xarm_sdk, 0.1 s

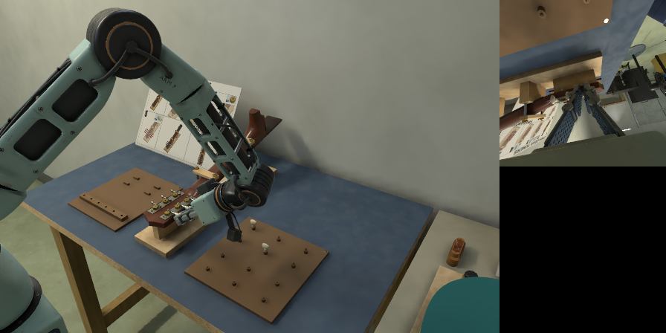R 456 51 86, -8 78 -62, -99 -10 -1, 7. Base. Camera -5 -602 672, 64 59 -50, 67 -74 -2
arm.set_servo_cartesian([455.7, 51.4, 85.9, -179.5, 51.5, -83.7])
arm.set_gripper_position(44)
base.move(0.0, 0.0, 0.0)

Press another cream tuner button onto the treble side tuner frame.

arm.set_servo_cartesian([455.5, 52.5, 85.9, -179.3, 51.8, -83.5])
arm.set_gripper_position(3)
base.move(0.0, 0.1, 0.0)
